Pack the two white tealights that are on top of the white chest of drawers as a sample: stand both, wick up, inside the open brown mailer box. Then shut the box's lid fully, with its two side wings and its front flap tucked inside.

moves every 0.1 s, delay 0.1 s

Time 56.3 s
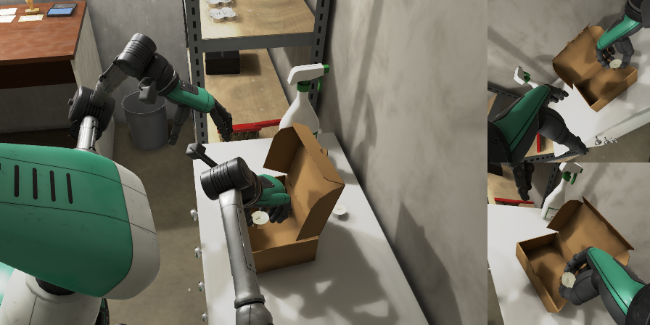C541 R505667404494600508572499569029t515524624i521566625m504570626r488562622l472563609e499643301 L473646441500600500401500485096t515512623i521394624m504394625r487393622l472396602e404655481

R509545513501498502500
R505540506t500512497
R502532502
R500524500t500508498i499497499m500494498
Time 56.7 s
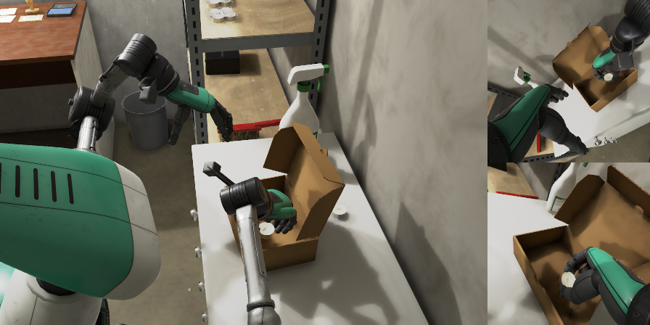C541 R508685411491599508570501571028t515524624i521566625m504570626r488562622l472563609e501652305 L474646441500600500401500485096t515512623i521394624m504394625r487393622l472396602e404655481

R500516499
R500508499
R500504499t500504499i500498500m500497499
Rt500501500i501500500m501500500
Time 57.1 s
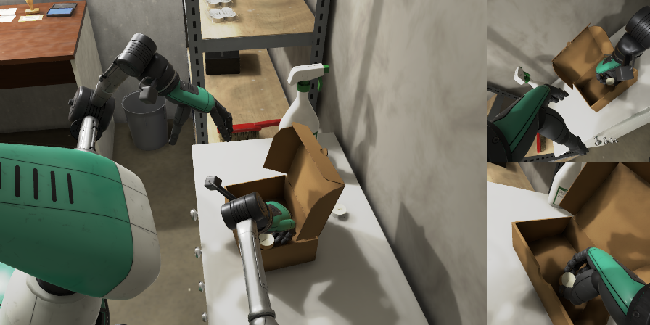C541 R508693411491599508570501571029t515524624i521566625m504569626r488562622l472563609e501655304 L474646441500600500401500485096t515512623i521394624m504394625r487393622l472396602e404655481

Rt500499500i500501500m500501500r500501500l500501500
Rt500499500i500502500m500502500r500502500l500502500
Rt500498500i500503500m500502500r500503500l500503500
Rt500498500i500503500m500503500r500504500l500504500
Rt500494500i500508500m500506500r500511500l500511500
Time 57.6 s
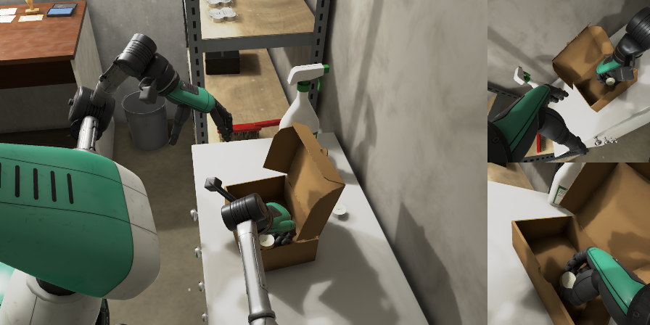C541 R508693411491599508570501571033t515522624i521568625m504572626r488564622l472565609e501655304 L474646441500600500401500485096t515512623i521394624m504394625r487393622l472396602e404655481

Rt500495500r500511500l500513500
Ri500505500m500503500r500509500
Rt500499500
hold
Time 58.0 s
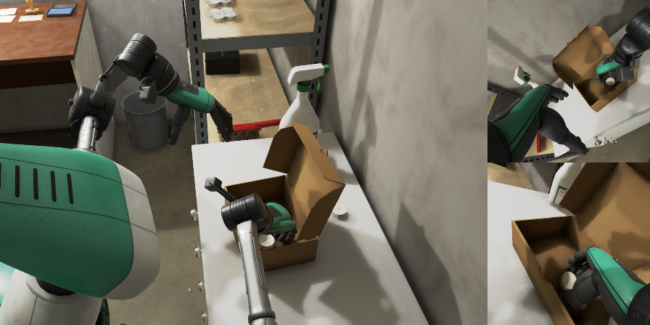C541 R508693411491599508570501571045t515517624i521576625m504577626r488576622l472578609e501655304 L474646441500600500401500485096t515512623i521394624m504394625r487393622l472396602e404655481

hold
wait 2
R499488500 L509494497502505499500t500495501i500505501m500506500r500506500l500504502
R499476500t500498500i500503500m500502500r500503500l500502500 L518488495504511498500t500489501i500511501m500511500r500511500l500508504
R499463499501500500500l500503500 L525482493506516498500t500489501i500512501m500512500r500512500l500507504
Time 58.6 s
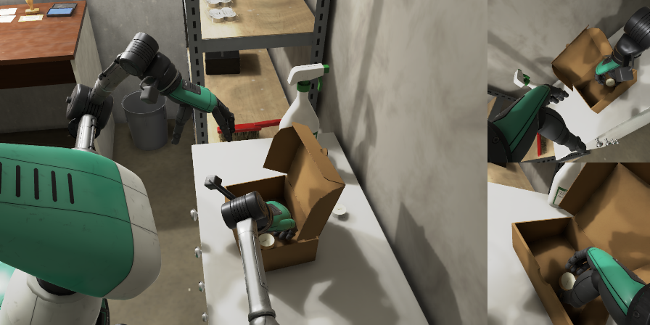C541 R508690411491599508570501571046t515516624i521576625m504577626r488577622l472580609e501655304 L476645440501600502401501490096t515509624i521398625m504397625r488397622l472398604e403653480

R499457497502501500500 L529480493507518497500t500488500i500512500m500512500r500512500l500505502
R499452495504501501500t500495500i500505500m500505500r500504500l501504500 L532479494507519497500t500488500i500511500m500512500r500512500l501506503
R498450492506502502500r500504500l500504500 L533480495507519496500t500499500i500499500m500501500r500506500l501507503
R498448488507502504500 L535480497507519496500t500488500i500505500m500503500r500506500l500510502
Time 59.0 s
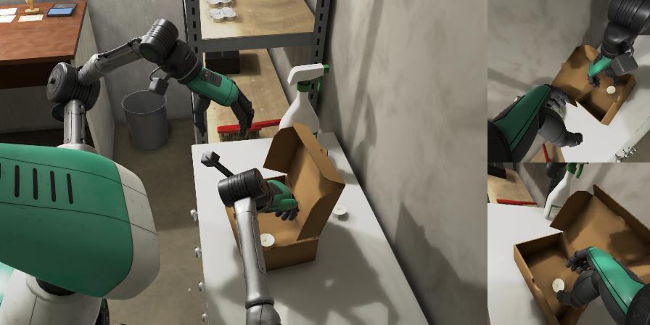C541 R508673410490599512571499570054t515513624i521581625m504582626r488582622l472584609e500648304 L488637438505599511401504515065t515493624i521414626m504413625r488413622l472407608e399636475

R498447483508502504500l500501500 L536481498506519496500t500498500i500502500m500503500r500502500l500505501
R500448477510503506500 L538481500506519496500t500497500m500505500r500503500l500504500
R503453471511503508500 L540483503506519496500t500497500i500501500m500501500l500501500
R512461464512504510500 L542486506506519496500t501481497i500509499m500504499
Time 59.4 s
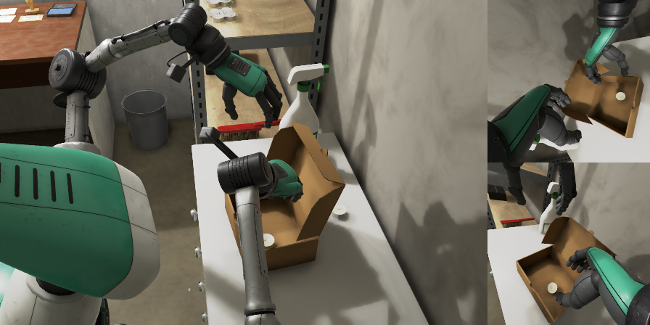C541 R507652403484596525574495567058t515510624i521583625m504584626r488584622l472586609e499643297 L503629437513598517409505541059t515490625i521415626m504416625r488416622l473415609e406624469

R522469460513504511500 L545491508505519497500t500499500i500501500m500502500
R535478463514504511500 L547497509504519497500i500500499
R545486470515504511500 L548504509504520498500i500497500
R551498480515503511500 L548511509504520499500t500504500
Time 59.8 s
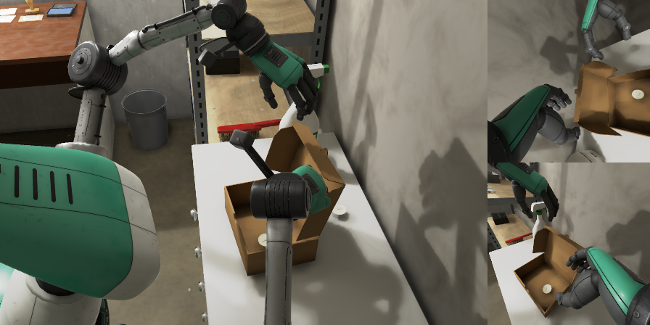C541 R517640388473586543578493562058t515510624i521583625m504584626r488584622l472586609e498647284 L521626440522596519423505564053t515486625i521418625m504418625r488417622l472415609e420619465

R552508488515502511500 L548517507504520500500e550507489
R549516494515501510500 L546522505503520500500e552514490
R543520497513501508500 L544527504503520500500e553521490
R533518500511501506500 L540529503503520500500e551524488
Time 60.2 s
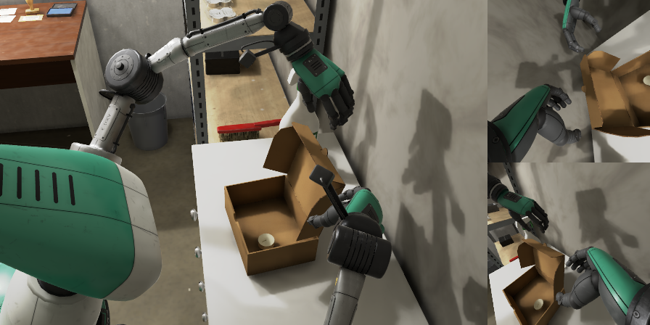C541 R537643384463570560581493558058t515510624i521583625m504584626r488584622l472586609e499659280 L541633442526595516445501583056t515488624i521417625m504418625r488417622l472415609e439621460

R523515501508500505500 L535533502503520500500e547525484
R513509501505500503500 L529536500502520499500e540525484
L523538498501520499500e532526485
L516538496500520498500
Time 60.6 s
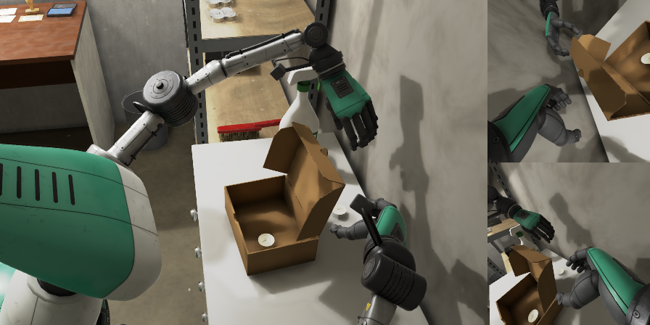C541 R545648385459562567581492558058t515510624i521583625m504584626r488584622l472586609e500666281 L554644442530595512467499594056t515488624i521417625m504418625r488417622l472415609e459630454

L510538495500520496500
L504539494499519495500
L499540493498519495500
R500500500 L495540492498519495500
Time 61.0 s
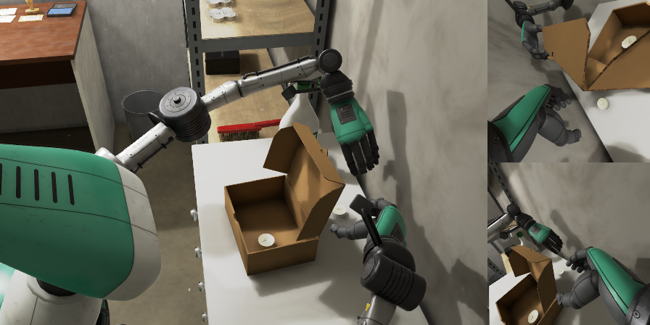C541 R545648385459562567581492557058t515510624i521583625m504584626r488584622l472586609e500666281 L559662439537593500497501600056t515488624i521417625m504418625r488417622l472415609e466640452

L492541491498519494500
L490540491497518494500
L490538493497515495500
L492533495498510497500
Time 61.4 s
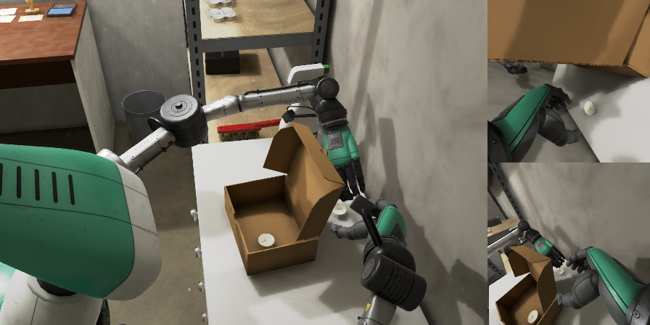C541 R545648385459562567581492557058t515510624i521583625m504584626r488584622l472586609e500666281 L556679435543589487523503597056t515488624i521417625m504418625r488417622l472415609e464648458

L495527497499506499500
L498516498
L499506500
hold
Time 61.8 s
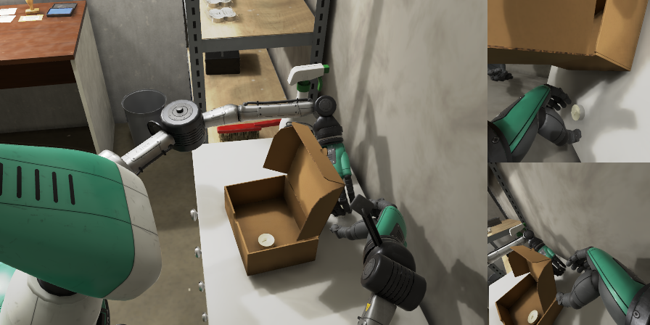C541 R545648385459562567581492557058t515510624i521583625m504584626r488584622l472586609e500666281 L555688434543588482531504595056t515488624i521417625m504418625r488417622l472415609e463653461

hold
hold
L500500499
L500500498
L500501496
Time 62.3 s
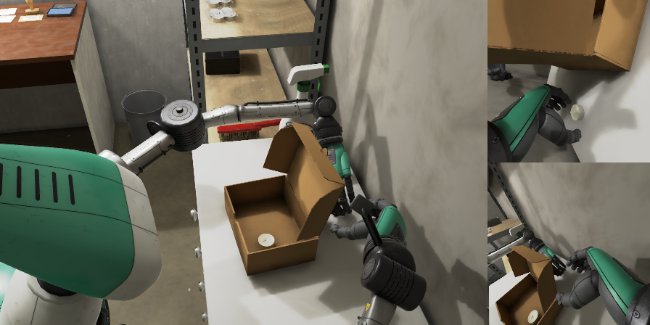C541 R545648385459562567581492557058t515510624i521583625m504584626r488584622l472586609e500666281 L555688434543588483530504595056t515488624i521417625m504418625r488417622l472415609e463653461

L499501496
L499502496
L499502496
L500502495
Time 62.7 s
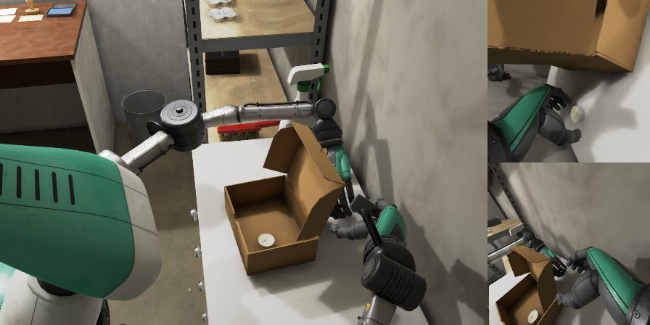C541 R545648385459562567581492557058t515510624i521583625m504584626r488584622l472586609e500666281 L554689432543588483530504595056t515488624i521417625m504418625r488417622l472415609e462654461

L500503497
L500504498
L499506500
L499506500
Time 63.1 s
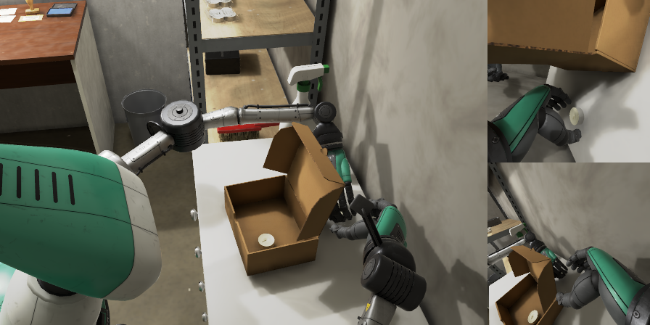C541 R545648385459562567581492557058t515510624i521583625m504584626r488584622l472586609e500666281 L555691431543589483530504595056t515488624i521417625m504418625r488417622l472415609e462654462

L499505500
L499505500
L500505500
L500499500i500501500
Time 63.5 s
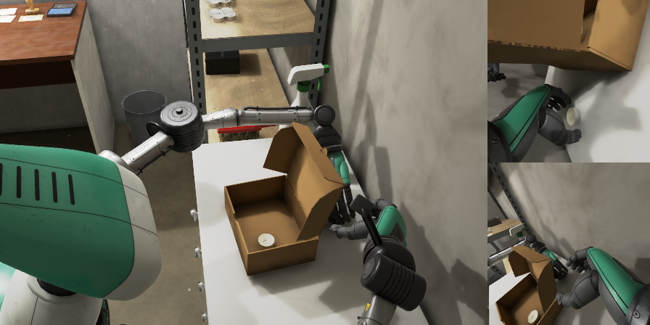C541 R545648385459562567581492557058t515510624i521583625m504584626r488584622l472586609e500666281 L554692431543588482530504595056t515489624i521417625m504418625r488417622l472415609e462655462

hold
hold
hold
hold
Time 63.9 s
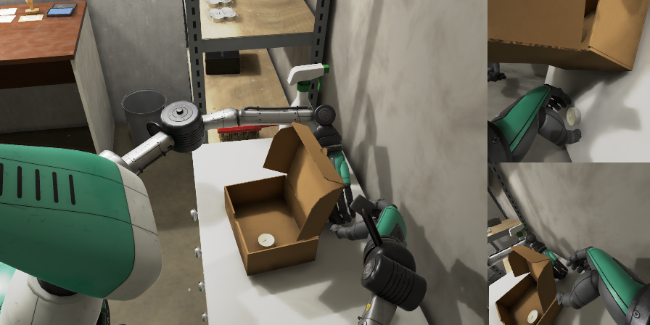C541 R545648385459562567581492557058t515510624i521583625m504584626r488584622l472586609e500666281 L554692431543589483530504595056t515489624i521418625m504418625r488417622l472415609e462655462

hold
L500499500
L499498500t500497500i500503500m500503500r500503500l500502500
Lt500492500i500508500m500508500r500508500l500508500
L499498500t500488500i500512500m500512500r500512500l500511500
Lt500489500i500512500m500512500r500512500l500511500
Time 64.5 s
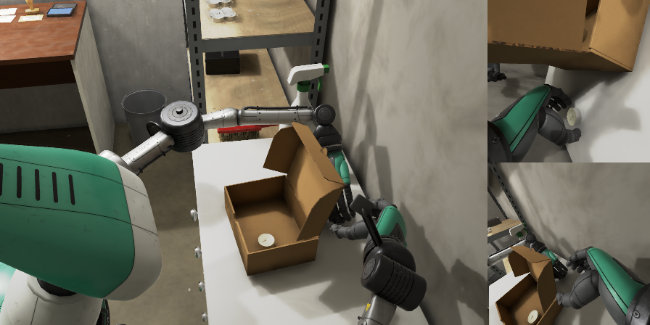C541 R545648385459562567581492557058t515510624i521583625m504584626r488584622l472586609e500666281 L554692431543589483530504595049t515486624i521421625m504421625r488420622l472419609e462655462

Lt500491500i500505500m500505500r500505500l500504500
Lt500501500i501500500r500505500l500505500
Lt500497499i500503499r500504500l500505500
Lt501492498i500506499m500501499
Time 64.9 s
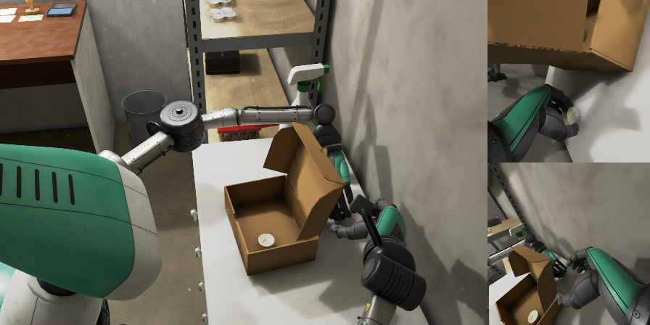C541 R545648385459562567581492557058t515510624i521583625m504584626r488584622l472586609e500666281 L554692431543588483530504595032t515477625i521429626m504431625r488431622l472428609e462655462

Lt501488498i499507499m500503499
Lt501490498m500502499
Lt501489498i500510498m500504500r500502500l500502500
Li500511498r500503500l500503500
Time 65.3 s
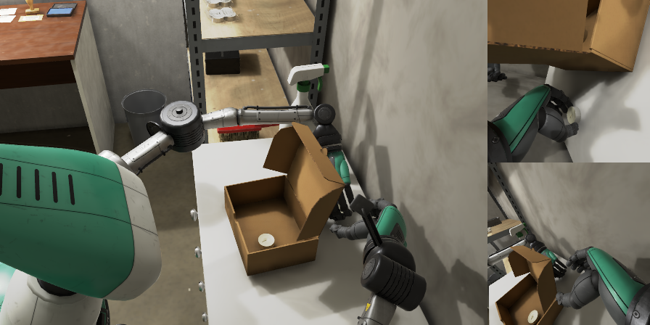C541 R545648385459562567581492557058t515510624i521583625m504584626r488584622l472586609e500666281 L554692431543588483530504595030t515475624i521429626m504432625r488435622l472433609e462655462

Lt501489498
Lm500503499
L500493501
L501482503
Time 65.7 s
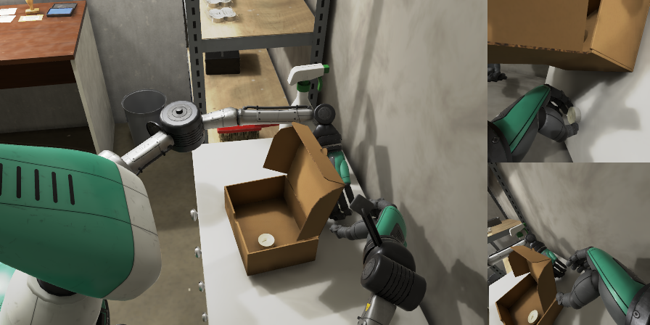C541 R545648385459562567581492557058t515510624i521583625m504584626r488584622l472586609e500666281 L554692431543588482530504595029t515476624i521430626m504433625r488437622l472436609e462655462

L503467504501499499500
L506455504503497499500
L510447502506493499500t502488497
L514444498509489499500
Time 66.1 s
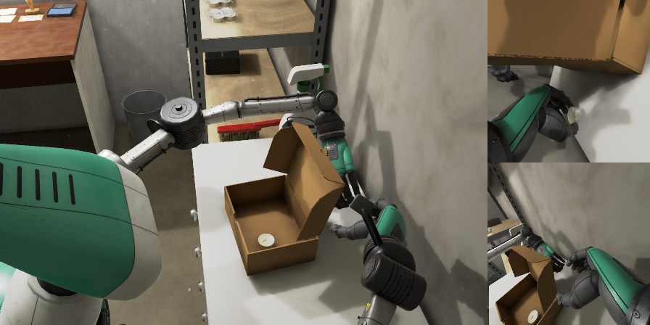C541 R545648385459562567581492557058t515510624i521583625m504584626r488584622l472586609e500666281 L556680433544588485529502596028t515476624i521430626m504434625r488438622l472436609e463650460

L512443494509485498500
L505442491507484498500
L495442490504484497500
L485444490500484497500
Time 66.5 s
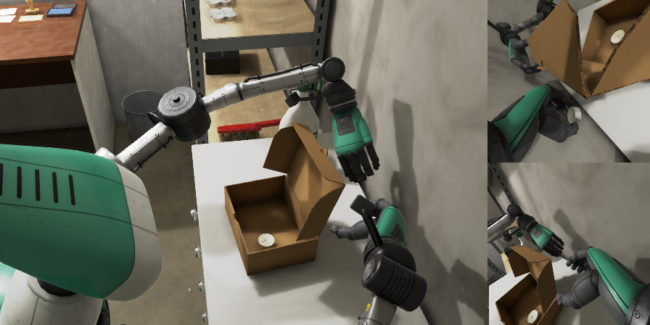C541 R545648385459562567581492557058t515510624i521583625m504584626r488584622l472586609e500666281 L560658431547588503511491599028t515475624i521430626m504434625r488438622l472436609e465638452

L475448490497485497500
L468451489495486497500
L461457488495486497500
L455463488494486497500
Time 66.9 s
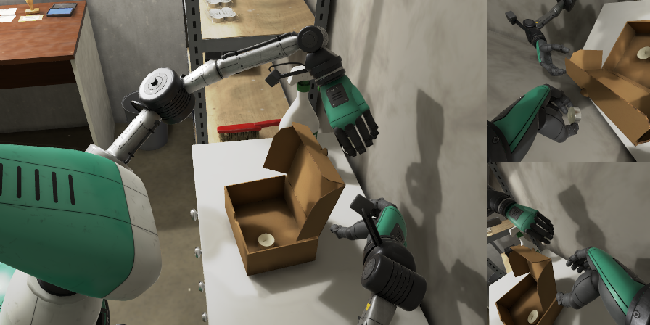C541 R545648385459562567581492557058t515510624i521583625m504584626r488584622l472586609e500666281 L551637428549587511489493599028t515475624i521430626m504434625r488438622l472436609e455629457

L450474489494487498500
L446487490494487500500
L445504492495488501500
L447518493496489502500
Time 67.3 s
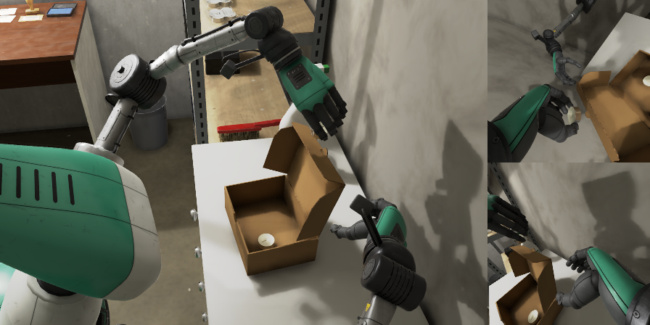C541 R545648385459562567581492557058t515510624i521583625m504584626r488584622l472586609e500666281 L531626424549586514470501595028t515475624i521430626m504434625r488438622l472436609e437627466

L454533496497491503500i499511497m500501500
L464543498498491503500
L475552500499492502500
L485556502500492501500
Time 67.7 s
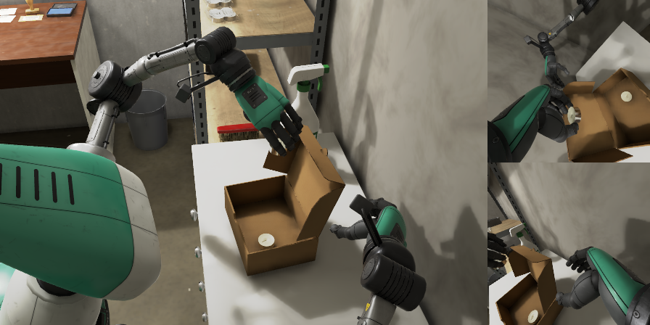C541 R545648385459562567581492557058t515510624i521583625m504584626r488584622l472586609e500666281 L513638423545588517456504590028t515476624i521430626m504434625r488438622l472436609e422637476

L492558503500493501500
L498558504500494501500
L501557504500495501500
L503556504500495500500
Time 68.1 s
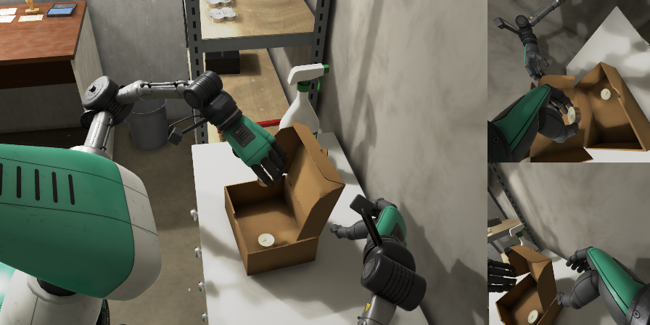C541 R545648385459562567581492557058t515510624i521583625m504584626r488584622l472586609e500666281 L509661424542588522447504585028t515476624i521430626m504434625r488438622l472436609e415651480

L502552503500496500500
L501546501
L500536500
L499527500
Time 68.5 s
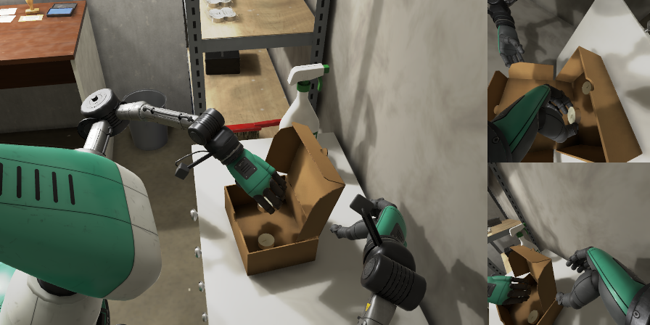C541 R545648385459562567581492557058t515510624i521583625m504584626r488584622l472586609e500666281 L510682426540588524442504582028t515476624i521430626m504434625r488438622l472436609e411660482

L499518500
hold
hold
hold
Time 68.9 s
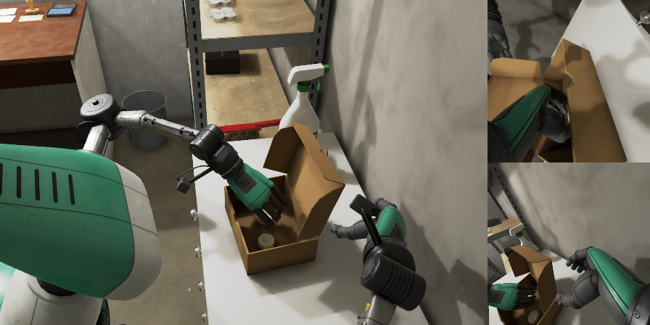C541 R545648385459562567581492557058t515510624i521583625m504584626r488584622l472586609e500666281 L510690426540588524443504582028t515476624i521430626m504434625r488438622l472436609e410663482

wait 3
L500499500
hold
hold
L500500500
L500502500
L499503500
L499504500
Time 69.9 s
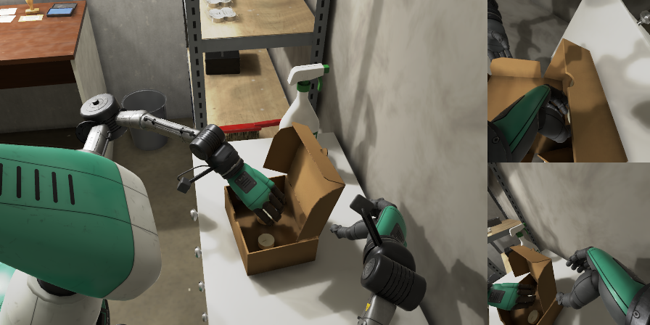C541 R545648385459562567581492557058t515510624i521583625m504584626r488584622l472586609e500666281 L510690426540588524443504582028t515476624i521430626m504434625r488438622l472436609e410663482

L499503500
L500503500
L500504500
L500499500
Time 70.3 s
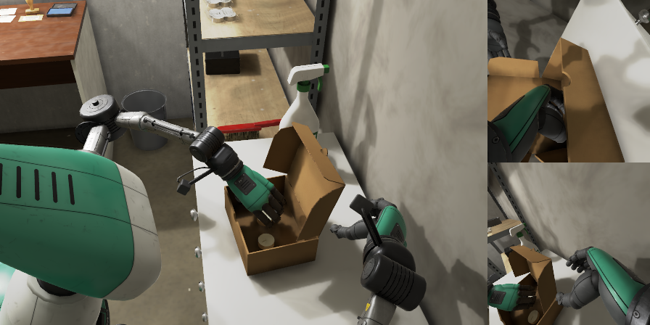C541 R545648385459562567581492557058t515510624i521583625m504584626r488584622l472586609e500666281 L510692426540588524443504582028t515476624i521430626m504435625r488438622l472436609e410663482

hold
hold
hold
hold
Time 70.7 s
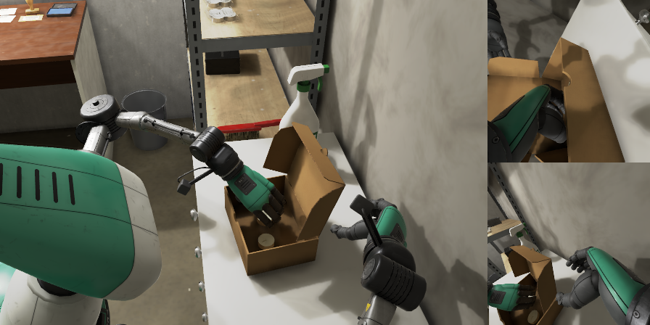C541 R545648385459562567581492557058t515510624i521583625m504584626r488584622l472586609e500666281 L510692426540588524443504582028t515476624i521430625m504435625r488438622l472436609e410663482

hold
hold
Lt501491498i499508498
Lt500497500i500503500
Lt500501500i500499500m500499500r500499500l500499500
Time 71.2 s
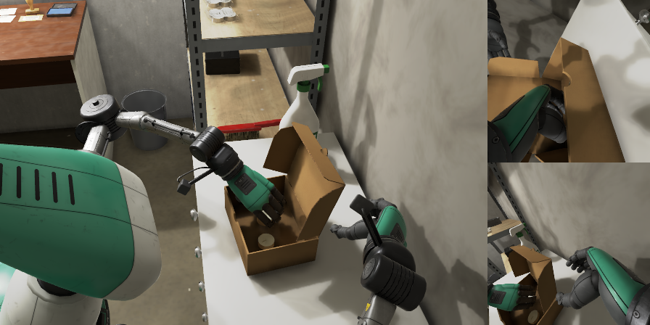C541 R545648385459562567581492557058t515510624i521583625m504584626r488584622l472586609e500666281 L510692426540588524443504582029t515476624i521430625m504434625r488438622l472436609e410663482

Lt500501500i500499500m500498500r500498500l500498500
Lt500502500i500498500m500497500r500497500l500497500
Lt500502500i500498500m500497500r500497500l500497500
Lt500505500i500495500m500493500r500493500l500493500
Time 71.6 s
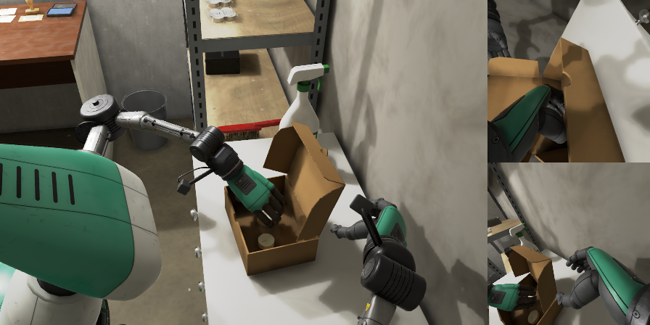C541 R545648385459562567581492557058t515510624i521583625m504584626r488584622l472586609e500666281 L510692426540588524443504582033t515478624i521428626m504433625r488436622l472434609e410663482

Lm500492501r500489500l500488500
Lr500490500
Lm500497500
hold
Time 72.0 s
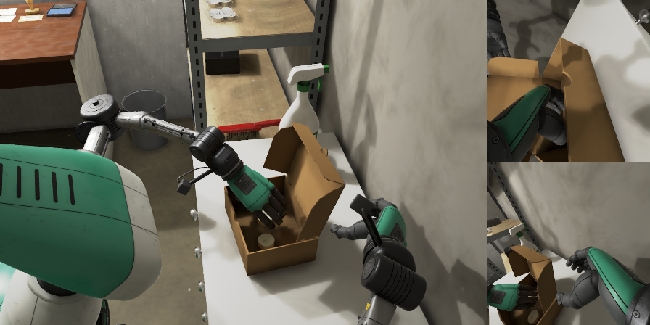C541 R545648385459562567581492557058t515510624i521583625m504584626r488584622l472586609e500666281 L510692426540588524443504582044t515483624i521423626m504424626r488425622l472422610e410663482

hold
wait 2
R497509508499500502500t500502500i500499500m500499500r500497500l500497500 L500488500
R494517516499500505500t500507500i500497500m500498499 L500475500t500502500i500498500m500498500r500498500l500498500
R492516521t500502500i500499500m500499500 L499462502499498500500t500504500i500496500m500496500r500496500l500496500
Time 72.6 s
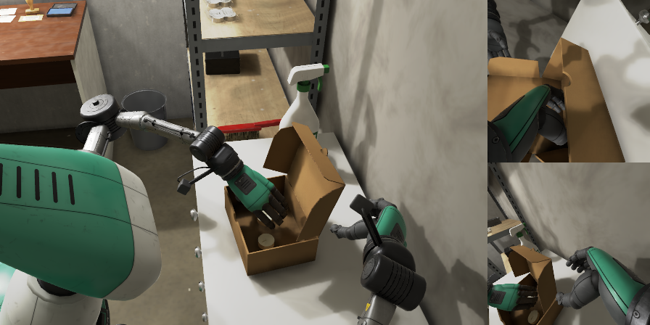C541 R545649385459562567582492557058t515511624i521583625m504584626r488583622l472585609e500666282 L510690426540588524443504582045t515483624i521423626m504424625r488423622l472421609e410663482

R493509519499500502500t500506500i500497500m500498500 L497455504497496501500
R495502512t500499500i500499500m500498500 L494451509492493502500t500502500
L491452514489490504500
L489456517487488505500
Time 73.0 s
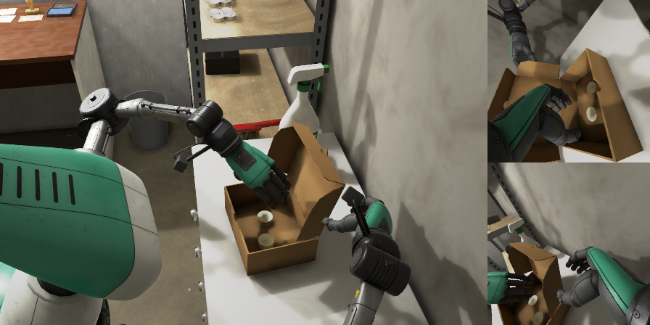C541 R542653393456561566582497558050t515516624i521580625m504581625r488581622l472583609e501667286 L509673428538590522439507579052t515487624i521420626m504420625r488419622l472417610e411658481

R500500500 L488459518487487505500
L487461519486486504500
L487461519486486504500
L487461520486487504500
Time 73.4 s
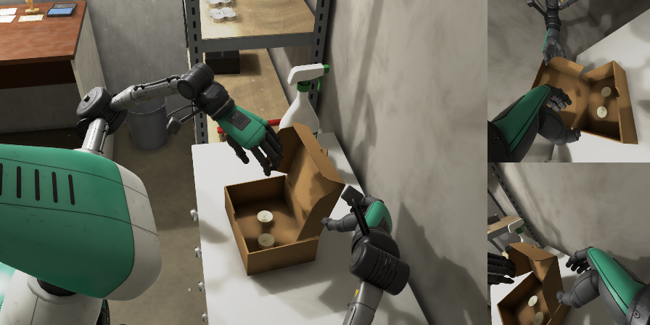C541 R542653393456561566582497557052t515514624i521580625m504580625r488581622l472583609e501667286 L504657434529595510425516564052t515487624i521419626m504420625r488419622l472417610e410657481

L488461521487487504500
L489463521487487503500
L491466521487486503500
L496472521486487503500
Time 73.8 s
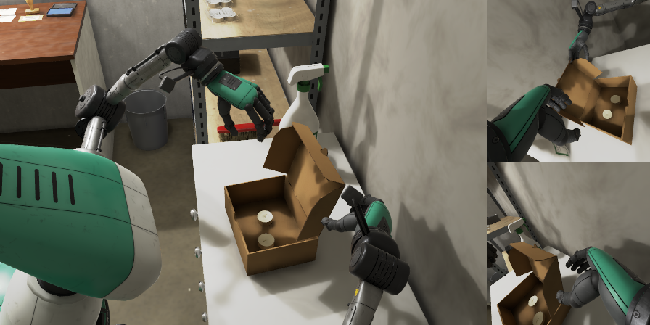C541 R542653393456561566582497557052t515514624i521580625m504580625r488581622l472583609e501667286 L498641442524597496414523546052t515487624i521419626m504420625r488419622l472417610e409655481

L502480520486487504500
L510492520486488505500
L517502519486488506500
L524513518486489506500
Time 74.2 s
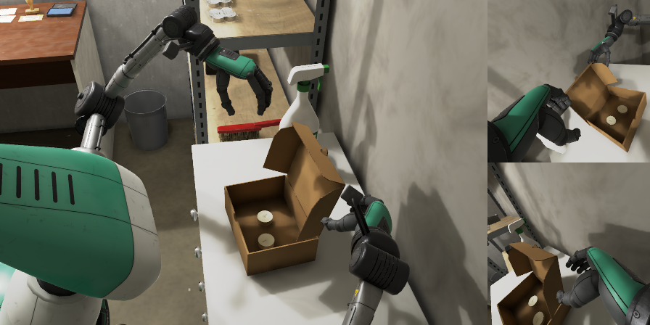C541 R542653393456561566582496557052t515514624i521580625m504580625r488581622l472583609e501667286 L499633450520596481406525525052t515487624i521419626m504420625r488419622l472417610e409653481

L528520516486489506500
L532527515486490507500
L534529514487490507500
L533530512488491506500
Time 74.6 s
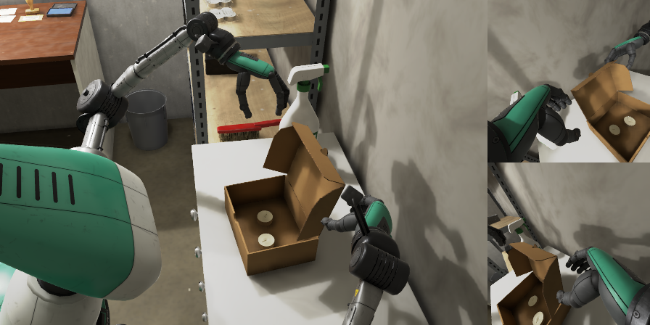C541 R542653393456561566582497557052t515514624i521580625m504580625r488581622l472583609e501667286 L510640456515592464402518506052t515487624i521419626m504420625r488419622l472417610e412651481

L530528509489492505500e513499500
L525522502491494504500
L519515496494495503500
L510506494
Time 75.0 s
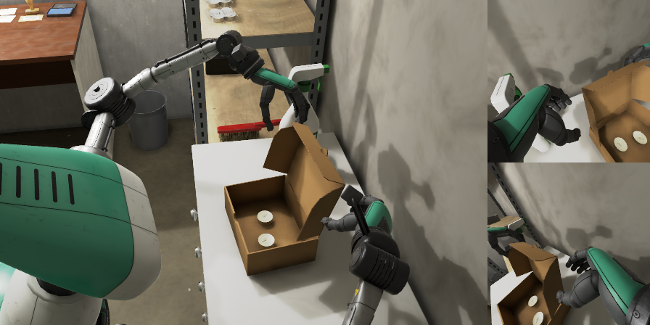C541 R542653393456561566582496557052t515514624i521580625m504580625r488581622l472583609e501667286 L522650458511587451401509493052t515487624i521419626m504420625r488419622l472417610e417650480

hold
hold
hold
hold
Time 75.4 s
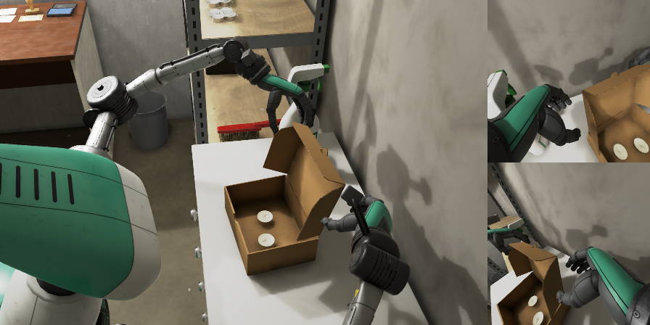C541 R542653393456561566582497557052t515514624i521580625m504580625r488581622l472583609e501667286 L525652457512586450401508490052t515487624i521419626m504420625r488419622l472417610e418649480

R495499506 L502498491
R491499512 L503496483
R491499515 L504496480
R494500514 L504498483
